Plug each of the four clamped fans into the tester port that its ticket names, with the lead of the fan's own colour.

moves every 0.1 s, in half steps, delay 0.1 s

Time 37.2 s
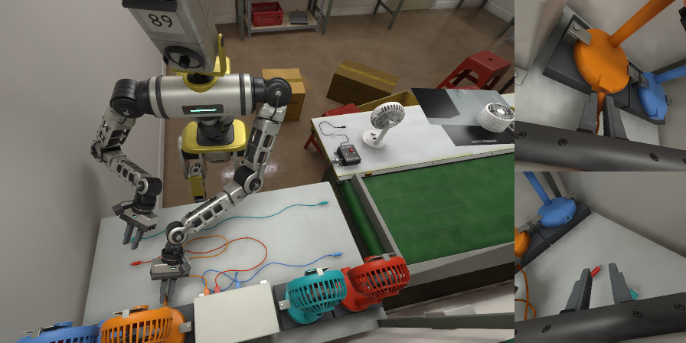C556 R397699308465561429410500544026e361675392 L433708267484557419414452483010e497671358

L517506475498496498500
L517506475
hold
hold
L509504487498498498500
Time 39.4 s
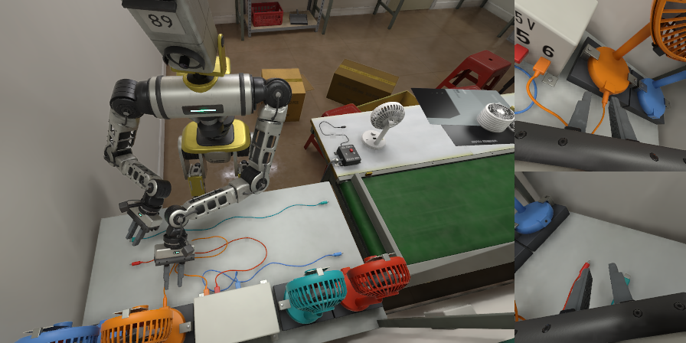C556 R397702313449563441425501566026e371682392 L443696278496561421412460474027e504676361

R493518525502536498500e564528519 L596494561505488487500
R493518525502536498500e567526521 L597500558505488487500
R491518523502534498500e566522519 L597502556503488486500
R491516515502530498500e561518512 L597504556503486486500
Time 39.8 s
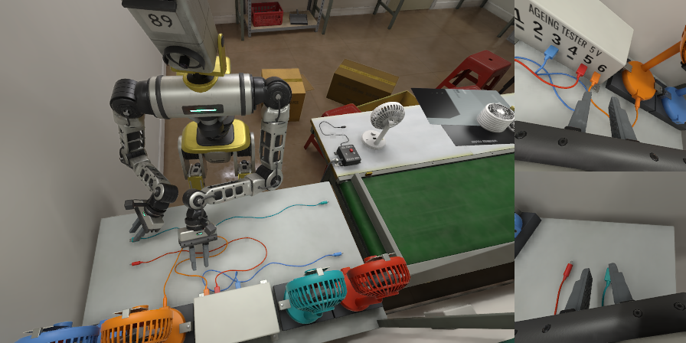C556 R395706319436564457445501583026e384688395 L463694291508563423411470466027e518682368

R495510507502524498500e554512506 L597506556505488487500
R498504502500512500500e532506502 L600508554505488487500
L600508552505488487500
R500500500500500500500 L600510552505488487500
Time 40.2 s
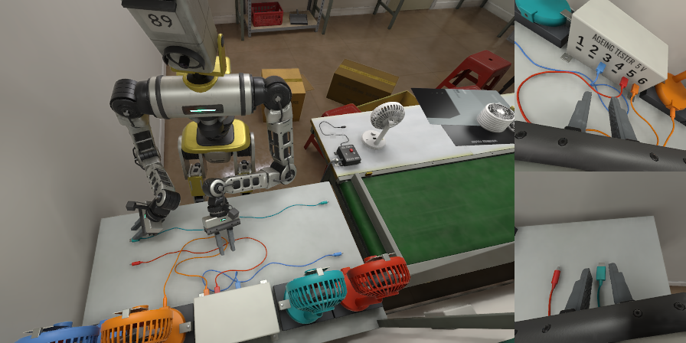C556 R394708321431565470460500592026e394690397 L484695303521564426412479458027e532685377

R500500500 L600510552505486487500
L600510552505486487500e563490553
L598510550505488487500
L596512549505488487500
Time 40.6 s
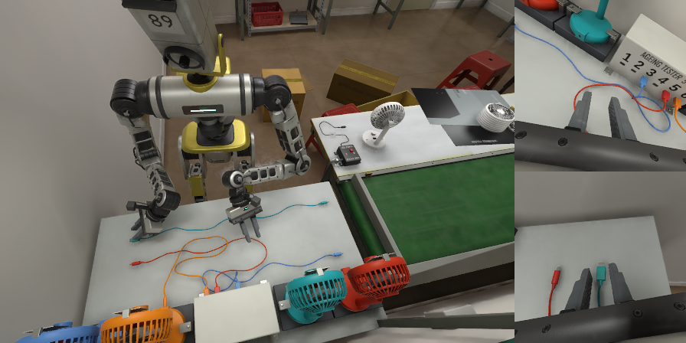C556 R394708321431565470460500592026e394690397 L505697315533564430415489449027e547684387

L589512544505488487500
L565508533504490489500
L541504520502492492500
L518502510
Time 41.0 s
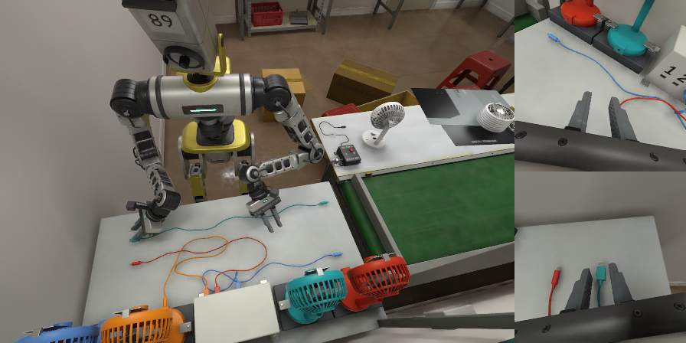C556 R394708321431565470460500592026e394690397 L524699324544562435418498442027e559678397

L506500503500498498500
L500500500
hold
R498502500
